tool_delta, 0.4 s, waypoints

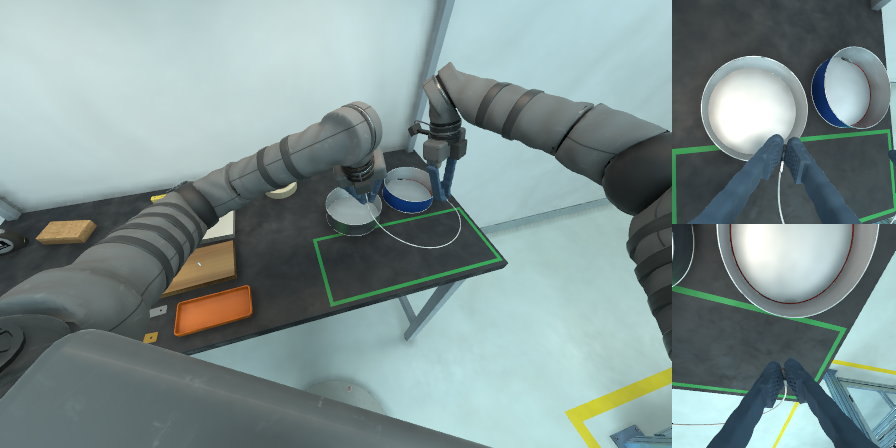R 278 448 472, 23 96 -17, 75 -6 66, 3. L 77 433 449, 22 90 37, 97 -25 5, 3. Camera 562, 0 77 64, 100 0 0

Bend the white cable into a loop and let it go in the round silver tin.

R546428470484514431497 L561459494477487541497
